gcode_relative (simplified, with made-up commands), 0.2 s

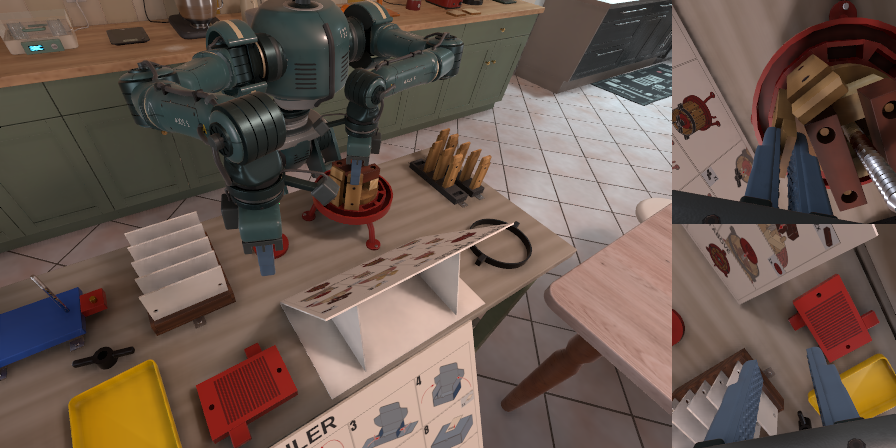R 550 -430 286, 0 0 -100, 89 -45 0, 36. L 404 -118 200, 1 0 -100, -72 69 -1, 8. Base. Camera 845 -563 677, -52 47 -71, 62 78 6

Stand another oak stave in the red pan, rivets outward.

T2 G91 G1 X0.1 Y0.0 Z1.0 A0.0 B0.0 C0.0 S0.0
